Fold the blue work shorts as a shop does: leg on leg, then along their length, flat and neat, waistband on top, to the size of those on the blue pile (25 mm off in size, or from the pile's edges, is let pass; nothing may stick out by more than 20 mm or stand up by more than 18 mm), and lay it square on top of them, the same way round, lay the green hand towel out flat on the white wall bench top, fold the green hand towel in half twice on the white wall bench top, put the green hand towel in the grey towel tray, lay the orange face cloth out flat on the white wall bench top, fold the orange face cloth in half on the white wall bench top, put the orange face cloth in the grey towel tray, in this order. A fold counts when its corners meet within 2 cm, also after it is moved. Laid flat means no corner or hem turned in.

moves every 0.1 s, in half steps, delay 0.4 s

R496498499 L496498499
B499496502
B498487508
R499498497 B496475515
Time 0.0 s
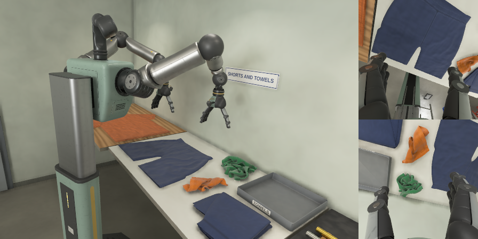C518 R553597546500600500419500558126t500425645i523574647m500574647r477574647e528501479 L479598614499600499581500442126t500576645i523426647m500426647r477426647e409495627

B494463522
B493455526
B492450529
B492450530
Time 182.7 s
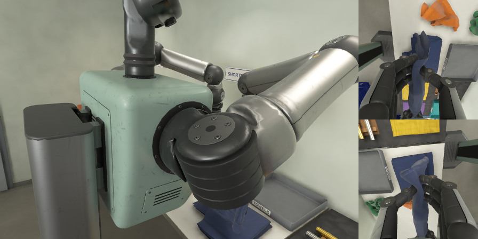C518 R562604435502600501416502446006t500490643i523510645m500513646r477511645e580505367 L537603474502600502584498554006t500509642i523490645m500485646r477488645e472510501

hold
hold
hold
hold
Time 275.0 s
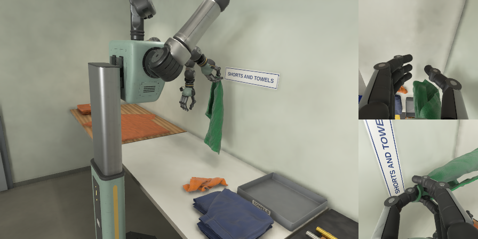C518 R560543595568558544451581468000t500498642i523497643m500513648r477497643e536453514 L521602641500600501583500555025t500523645i523479646m500480647r477479647e458500663

R508496496 B496503500
R510498497 B495503500
R512498496 B494504500
R515498495 B494505500
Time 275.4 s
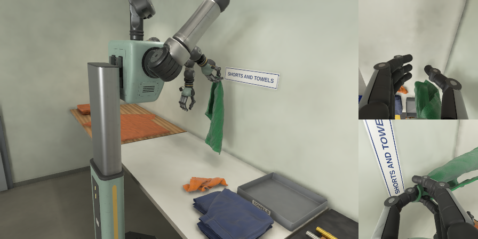C518 R560543595568558544451581468000t500498642i523497643m500513648r477497643e536454514 L520602641500600501583500555025t500523645i523479646m500480647r477479647e457500663

R515498495 B493505500
R514498497 B493505500
R516498497 B492506500
R518498496 B492506500
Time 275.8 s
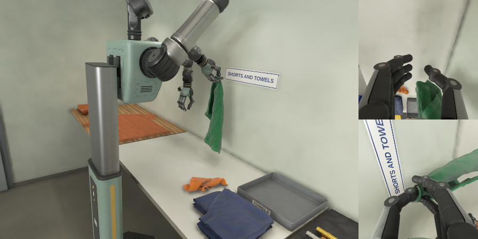C518 R560543595568558544451581468000t500498642i523497643m500513648r477497643e535455512 L517602641500600501583500555025t500523645i523479646m500480647r477479647e453500663

R520498497 B491507500
R521498495 B491507500
R523498496 B490507500
R520496497 B489507500
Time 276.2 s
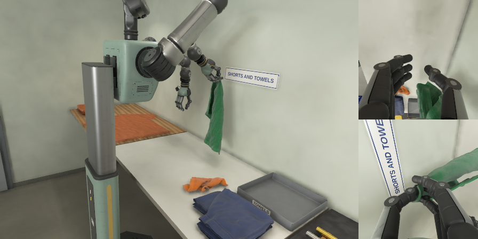C518 R560543595568558544451581469000t500498642i523497643m500513648r477497643e534456510 L513602641500600501583500555025t500523645i523479646m500480647r477479647e450500664

R523498496 B489508500
R525498494 B489509500
R527498497 B489509500
R527498497 B488509500
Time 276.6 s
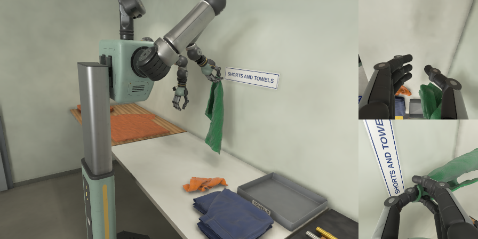C518 R560543595568558544451581468000t500498642i523497643m500513648r477497643e532457508 L508602641500600501583500555025t500523645i523479646m500480647r477479647e445500664

R527498495e511508487 B487509500
R527498495500498500500 B487509500
R527496495 B487509500
R530498494 B487510500
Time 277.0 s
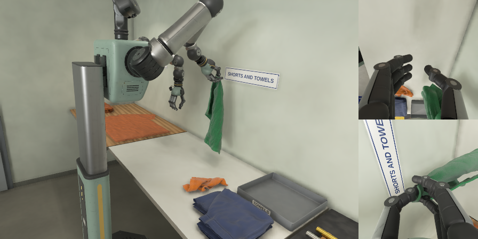C518 R560543595568558544451581469000t500498642i523497643m500513648r477497643e528460505 L501602642500600501583500555025t500523645i523479646m500480647r477479647e439500664

R531498496 B487510500
R529498498 B487510500
R533500497 B486510500
R531498496 B486510500
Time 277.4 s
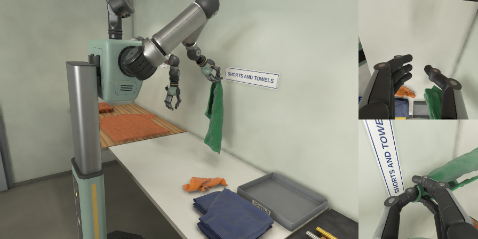C518 R560543595568558545451581468000t500498642i523497643m500513648r477497643e523462501 L493602642500600501583500555025t500523645i523479646m500480647r477479647e430500665

R529496496 B486510500
R529498496 B487510500
R532498494 B486510500
R533500497e506508496 B486510500
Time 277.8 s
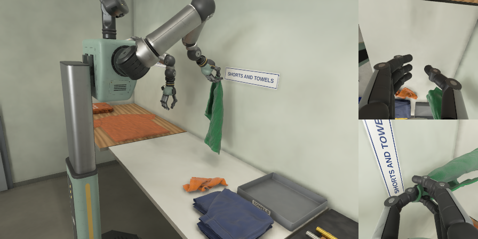C518 R560543595568558545451581468000t500498642i523497643m500513648r477497643e518465498 L486603643500600501583500555025t500523645i523479646m500480647r477479647e422500665

R531498496 B487510499
R529496498 B487511499
R529498496 B486510500
R529498496 B486510501
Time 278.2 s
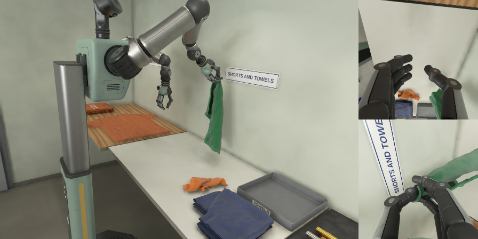C518 R560543595568558545451581468000t500498642i523497643m500513648r477497643e512467496 L479602643500600501583500555025t500523645i523479646m500480647r477479647e415500665

R529496496 B487510500
R529498496 B487510500
R530500498 B487509500
R527498497 B488509500
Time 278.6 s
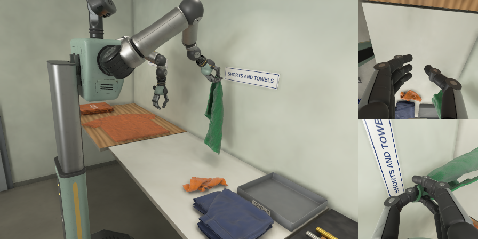C518 R560543595568558545451581468000t500498642i523497643m500513648r477497643e508468495 L472602643500600501584500555025t500523645i523479646m500480647r477479647e410500666

R525496496 B488509500
R525498496 B488508500
R524498498 B489508500
R523498496 B490508500
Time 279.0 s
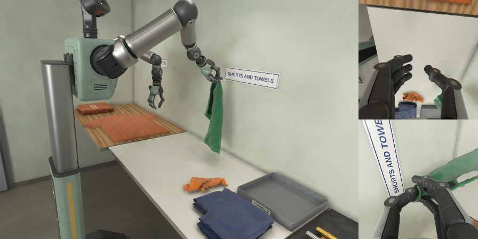C518 R559543596568558545451581468000t500498642i523497643m500513648r477497643e502470494 L465602644500600501584500555025t500523645i523479646m500480647r477479647e402500666

R523498496 B490508500
R522498497 B490507500
R520496497 B490507500
R518496496 B491507500
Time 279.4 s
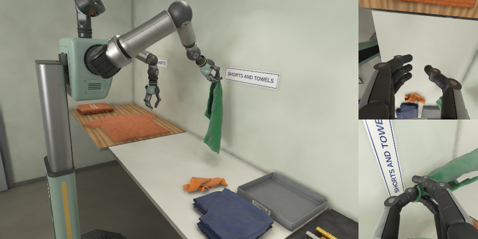C518 R559543596568558545452582468000t500498642i523497643m500513648r477497643e497472494 L459602644500600501584500555025t500523645i523479646m500480647r477479647e396500666

R516498497 B492506500
R515498499e502504511 B492505500
R515500499e500502511 B493505500
R514496497 B494505500
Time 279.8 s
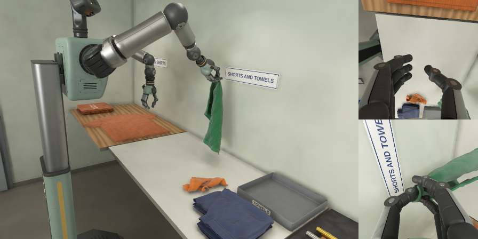C518 R559543595568558545452582468000t500498642i523497643m500513648r477497643e493474494 L453602644500600501584500555025t500523645i523479646m500480647r477479647e390500667

R511498498 B494505500
R511498498 B494504500
R508498496 B495503500
R506496496 B496503500
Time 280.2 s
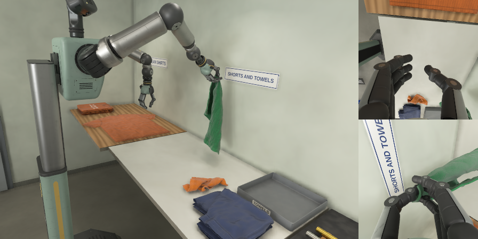C518 R559543596568558545452582468000t500498642i523497643m500513648r477497643e489474495 L449602644500600501584500555025t500523645i523479646m500480647r477479647e386500667

R506498496 B497503500
R505498498 B497502500
R504498499
B499501500
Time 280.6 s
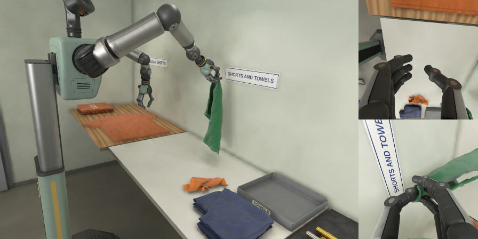C518 R559543596568558545452582468000t500498642i523497643m500513648r477497643e486475496 L446602644500600501584500555025t500523645i523479646m500480647r477479647e382500667

hold
hold
hold
hold
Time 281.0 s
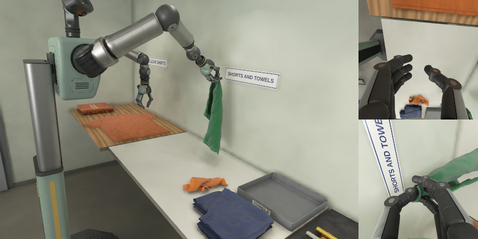C518 R559543596568558545452582468000t500498642i523497643m500513648r477497643e485475496 L445602645500600501583500555025t500523645i523479646m500480647r477479647e381500667

hold
hold
hold
hold
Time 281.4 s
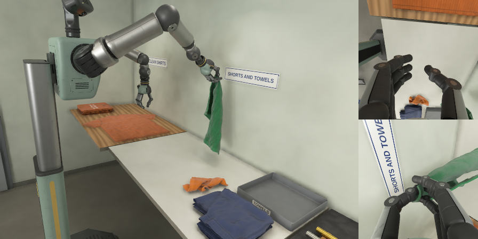C518 R559543596568558545452582468000t500498642i523497643m500513648r477497643e485475496 L445602645500600501584500555025t500523645i523479646m500480647r477479647e381500667

hold
hold
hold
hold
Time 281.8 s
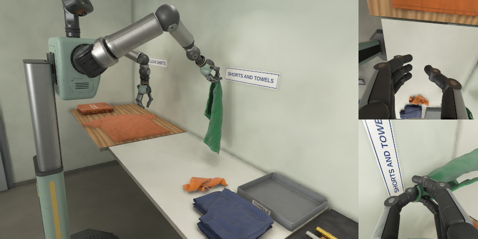C518 R559543596568558545452582468000t500498642i523497643m500513648r477497643e485475496 L445602645500600501584500555025t500523645i523479646m500480647r477479647e381500667

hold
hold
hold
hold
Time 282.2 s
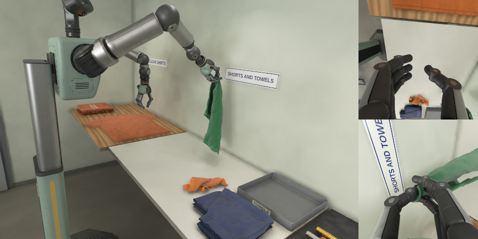C518 R559543596568558545452582468000t500498642i523497643m500513648r477497643e485475496 L445602645500600501584500555025t500523645i523479646m500480647r477479647e381500667

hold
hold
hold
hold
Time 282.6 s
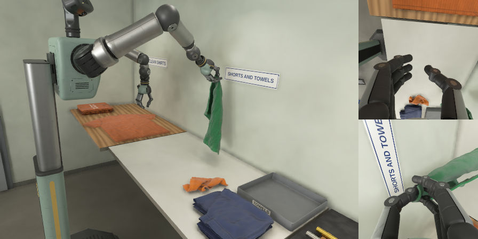C518 R559543596568558545452582468000t500498642i523497643m500513648r477497643e485475496 L445602645500600501584500555025t500523645i523479646m500480647r477479647e381500667

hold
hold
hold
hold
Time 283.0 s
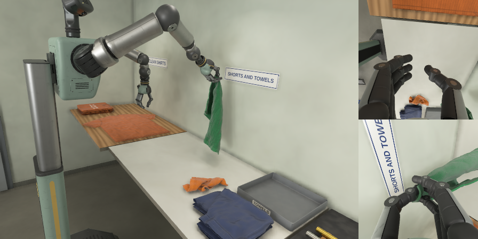C518 R559543596568558545452582468000t500498642i523497643m500513648r477497643e485475496 L445602645500600501584500555025t500523645i523479646m500480647r477479647e381500667

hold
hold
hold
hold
L499498497t500501500i500499500m500499500r500499500
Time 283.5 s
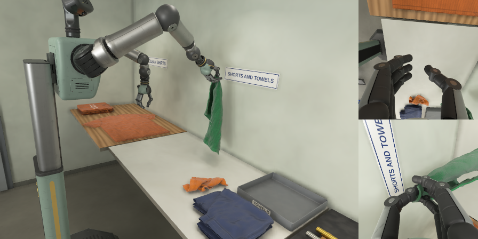C518 R559543596568558545452582468000t500498642i523497643m500513648r477497643e485475496 L445602645500600501584500555025t500523645i523479646m500480647r477479647e381500667

R496498499e508514503 L499498496501498498500t500504500i500496500m500495500r500495500
R496498501500502500500e509518503 L502496494501496496500t500508500i500492500m500492500r500492500
R496500499e509516505 L505496493502496494500t500510500i500490500m500489500r500490500
R493498502500504500500e507514509 L508494490503494491500t500512500i500488500m500489500r500489500
R491498501500504500500e507514511 L509494488504492489500t500511500i500489500m500489500r500490500
R490498503500504500500e506512513 L511492487505490487500i500493500m500493500
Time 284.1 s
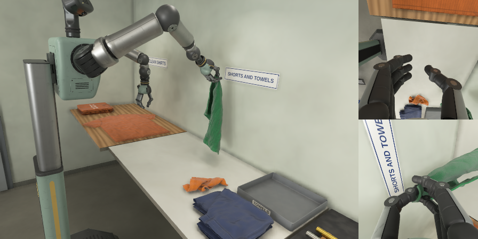C518 R559543596568558545452582468000t500498642i523497643m500513648r477497643e486477495 L445602644501600501583499556030t500524645i523477647m500477647r477477647e381500667

R490496503501506498500e505512515 L514492484505490487500
R490496503501508498500 L516492480504488484500
R490498505500508500500 L518490479505486481500
R489498507500508500500 L521488478507486479500
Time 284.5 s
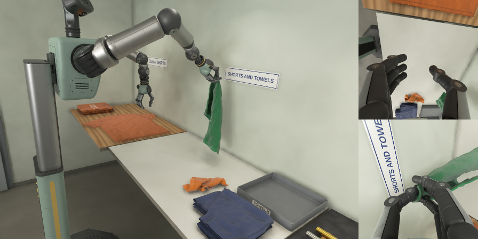C518 R558543596569558543451581469000t500498642i523497643m500513648r477497643e487479496 L447602643506600503580493559051t500535645i523466647m500466647r477466647e380500668

R487498506500510500500 L523490477508484477500
R487498506500510500500 L526490475508482477500
R487496506500510500500 L528488474506482477500
R487496506500510500500 L528488474507482475500
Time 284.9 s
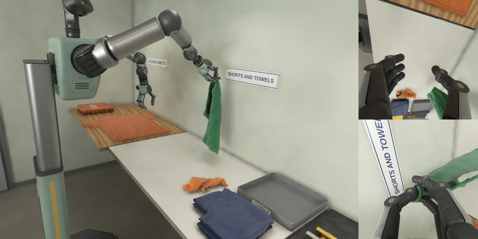C518 R557543597571558540449582472000t500498642i523497643m500513648r477497643e487480499 L452600639518598508573481566059t500539645i523463647m500462647r477463647e380501668

R488498504500510500500 L528490474509482476500
R487498506501510498500 L527490473509482476500
R487496506501510498500 L528490474509482476500e546500472
R487498506500510500500 L531490473506482477500e548496468
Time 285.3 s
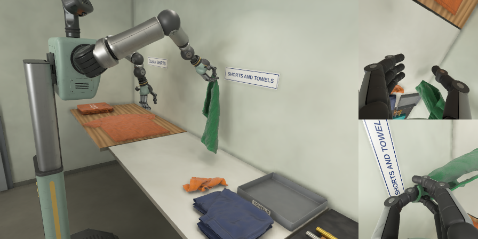C518 R554543599574558534447581476000t500498642i523497643m500513648r477497643e486479505 L459597634534592518557464574059t500539645i523463647m500462647r477463647e385501665

R487498506500510500500 L530490475502482477500
R487498506500510500500 L528490476495482479500
R487496506500510500500 L530490477490482480500
R487498508500510500500 L529490479490484480500
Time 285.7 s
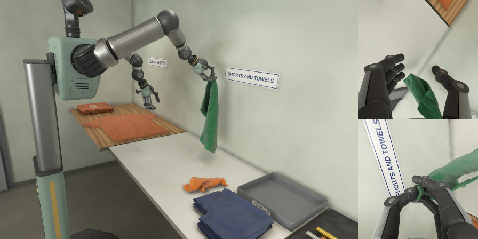C518 R552543601577558529446582480000t500498642i523497643m500513648r477497643e484478510 L465596629546584528541452578059t500539645i523463647m500462647r477463647e392501661

R485498507500510500500 L530490477489484479500
R487498506500510500500 L530490477489482479500
R487496506500510500500 L532492477489482479500
R487496506500510500500 L534492476489484479500
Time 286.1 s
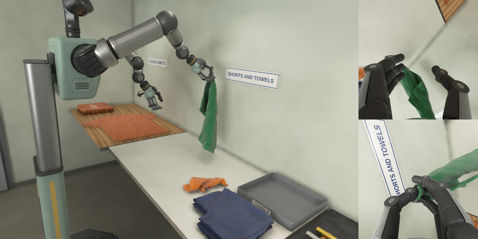C518 R550543602578558522444582485000t500498642i523497643m500513648r477497643e482478517 L473594624556576533519450584059t500539645i523463647m500462647r477463647e401503655

R487498506501510498500 L532490477490484480500
R487498506501510498500e485504537 L532490476489484479500e527510473
R487498506500510500500e480500537 L532490477489484479500
R487496508500510500500 L533490478489482479500
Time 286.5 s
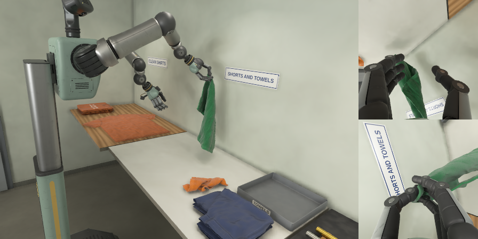C518 R548543604580558516443581489000t500498642i523497643m500513648r477497643e480479523 L481592619563570534500456590059t500539645i523463647m500462647r477463647e406506651

R487496506500510500500 L532492477490484481500
R487498506500510500500 L534492476490484480500
R487498506500510500500 L534492476489484479500
R487498506500510500500 L534492476489484479500
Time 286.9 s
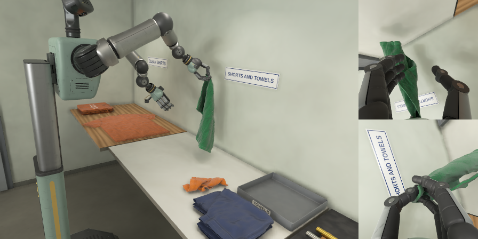C518 R546544605581558511442581493000t500498642i523497643m500513648r477497643e477479529 L488590615568564536484464592059t500539645i523463647m500462647r477463647e411508646

R488498504500510500500 L531492479490484480500
R487498506500508500500t500512494 L528492480490484481500
R488496504501508498500e480504531 L528492482491486484500
R490496505501508498500e476502532 L525492484493488485500
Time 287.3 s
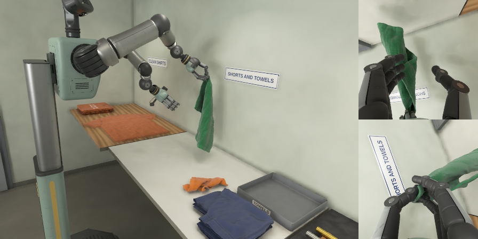C518 R544543607581558504442581498000t500498642i523497643m500513648r477497643e474480536 L497588610572556541466477591059t500539645i523463647m500462647r477463647e418513638

R490496503500506500500e480502527 L518494485494490487500
R492498504500506500500i500499500r500499500 L516494486493492489500
R492498504m500482494 L515494488495492490500
R494498500500504500500m500482493 L512498491496494492500
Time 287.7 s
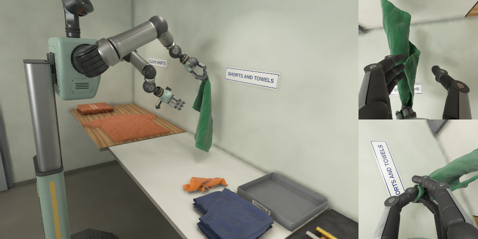C518 R542543608582558499442582501000t500498642i523497643m500513648r477497643e470480542 L505587606574549546453489588059t500539645i523463647m500462647r477463647e422518631

R494498500m500481493 L509498493498496495500
Rt500512493r500498499 L504496495498496495500e506496489
L499496496
hold
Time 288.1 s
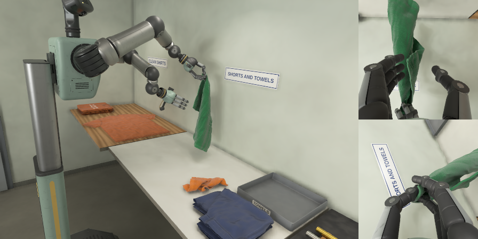C518 R541543609581558496442581503000t500498642i523496643m500513649r477497643e467481545 L509586604575545548447497585059t500539645i523463647m500462647r477463647e424521627

hold
hold
hold
hold
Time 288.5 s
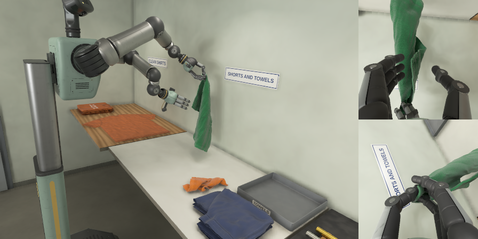C518 R541544610581558495442581504000t500498642i523496643m500513649r477497643e467481545 L510586603575544549445500584059t500539645i523463647m500462647r477463647e425520625

R496496499
hold
hold
hold
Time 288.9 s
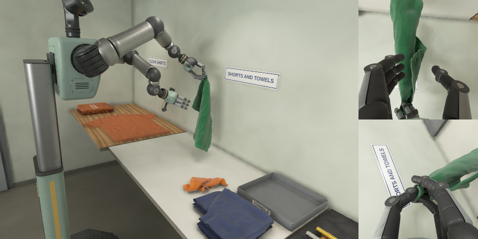C518 R541543610581558495442581504000t500498642i523496643m500513649r477497643e467481545 L510586603575544549445500584059t500539645i523463647m500462647r477463647e425520625

hold
R496498499
hold
Lt500498500i500502500m500502500r500502500
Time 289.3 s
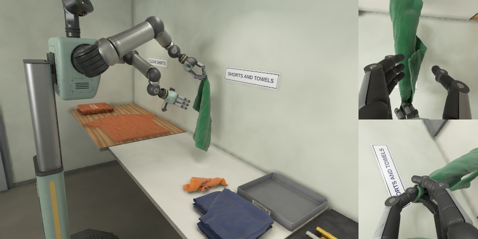C518 R541543610581558495442581504000t500498642i523496643m500513649r477497643e467481545 L510586603575544549445500584059t500539645i523463647m500462647r477463647e425520625

L501498498t500495500i500505500m500505500r500506500
L506498496500498500500t500491500i500509500m500509500r500509500
R496498499 L513498492501496498500t500493500i500506500m500506500r500505500
L521500489501494498500t500494500i500505500m500505500r500506500
L528500493500492500500t500498500i500501500m500501500r500501500
L529502496500492500500t500495498i500503499m500503499r500504499
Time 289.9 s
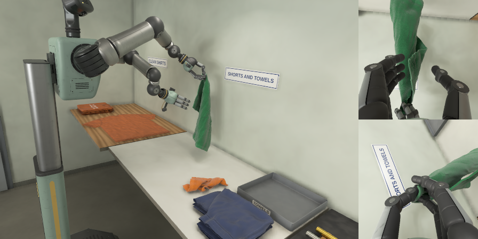C518 R541543610581558495442581504000t500498642i523496643m500513649r477497643e467481545 L511586603575544550445500583054t500537645i523465647m500465647r477466647e426520624

L526502503500494500500t500498500i500501500m500502500
L526504511498494499500t500498500m500501500r500502500
L526504516t500494499i500503500m500503500r500503500
L525508520501500498500t500499500i500501500m500501500r500501500
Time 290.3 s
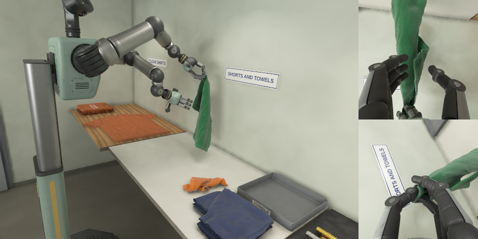C518 R541543610581558495442581504000t500498642i523496643m500513649r477497643e467481545 L517586601572544553441500580043t500531645i523470647m500470647r477471647e428522617

L526508522t500498500i500501500m500501500r500501500
L524510521t500501500i500501500m500501500r500499500
L516508514
L507504509t500501500
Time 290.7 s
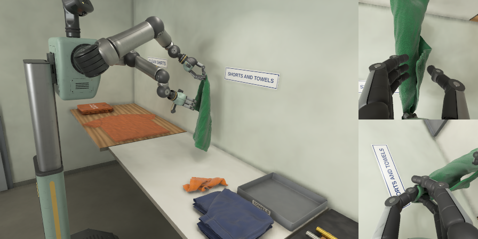C518 R541543610581558495442581504000t500498642i523496643m500513649r477497643e467481545 L524588604570544556438500578037t500527645i523473646m500473647r477474647e429523615

L501500503
hold
hold
hold
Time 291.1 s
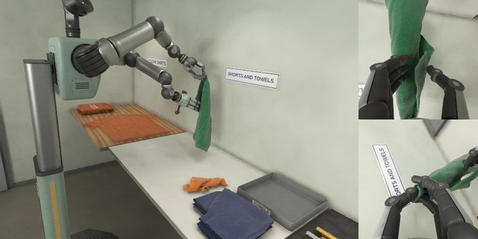C518 R541543610581558495442581504000t500498642i523496643m500513649r477497643e467481545 L529590608571543556438500578036t500527645i523473646m500474647r477474647e429523615

hold
hold
L496498501
hold
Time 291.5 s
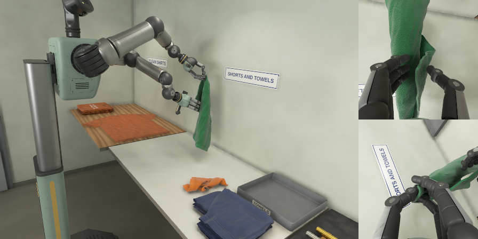C518 R541543610581558495442581504000t500498642i523496643m500513649r477497643e467481545 L529591608571543556438500579036t500527645i523474646m500474647r477474647e429523615

hold
hold
hold
hold
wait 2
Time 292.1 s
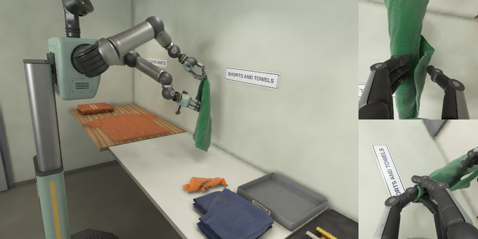C518 R541543610581558495442581504000t500498642i523496643m500513649r477497643e467481545 L529591608571543556438500579036t500527645i523474646m500474647r477474647e429523615

hold
L494498500r500501500
Lt500497500i500504500m500504500r500504500
L495498502t500498500i500501500m500501500r500501500
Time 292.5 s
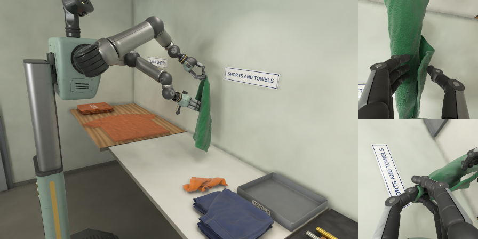C518 R541543610581558495442581504000t500498642i523496643m500513649r477497643e467481545 L529591608571543556438500579036t500527645i523474646m500474647r477474647e429523615

L495498502t500493498i500503499m500504499r500503499
Lt500499500i500502500m500502500r500502500
L495498502t500496500i500504500m500504500r500504500
Lm500504500
L493498502i500504500m500504500r500504500
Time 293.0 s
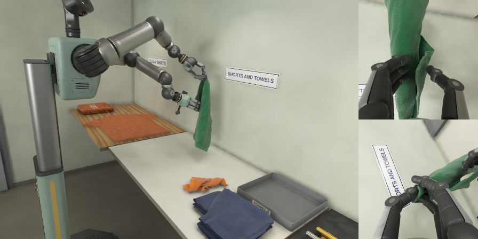C518 R541543610581558495442581504000t500498642i523496643m500513649r477497643e467481545 L529591609571543556438500579032t500526645i523476646m500476647r477476647e429523616

Lt500497500i500504500m500504500r500504500
Lt500497500i500504500m500504500r500504500
L496498501t500497500i500504500m500504500r500504500
L495498502t500497500i500504500m500504500r500504500
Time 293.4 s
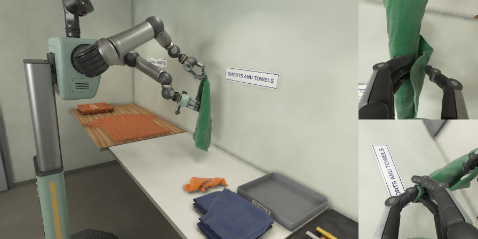C518 R541543610581558495442581504000t500498642i523496643m500513649r477497643e467481545 L528591609571543556438500579024t500522644i523479646m500480646r477479646e428523616

Lt500497500i500504500m500504500r500504500
Lt500497500i500504500m500504500r500504500
Lt500497500i500504500m500504500r500504500
Lt500497500
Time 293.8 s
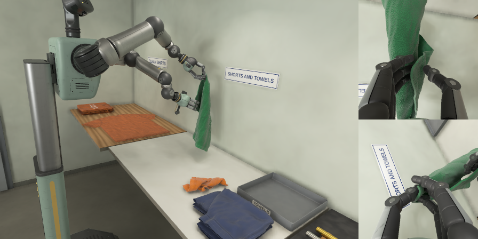C518 R541543610581558495442581504000t500498642i523496643m500513649r477497643e467481545 L528591609571543556438500579017t500519644i523484646m500484646r477484646e428523617

Lt500497500
Lt500499500i500499500m500499500r500499500
Lt500497499i500502499m500502499r500502499
Lt500500501i500501500m500500501r500501500
